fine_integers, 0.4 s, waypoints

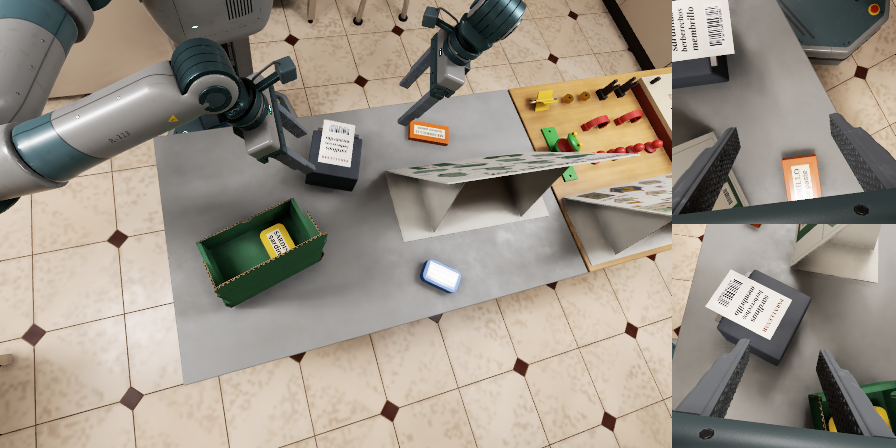R 524 14 175, 13 51 -85, 97 -25 0, 70. L 480 302 130, -15 -22 -96, -84 55 0, 95. Base. Camera 811 -157 769, -20 25 -95, 46 88 14
52388,1359,17476,-21652,-16734,-6155,7018,48046,30214,12976,13756,-25516,1877,9494,0,0,0

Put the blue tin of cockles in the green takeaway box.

52441,1295,17450,-21646,-16726,-6162,7018,48095,30139,12974,13758,-25521,1864,9494,4226,7862,-209
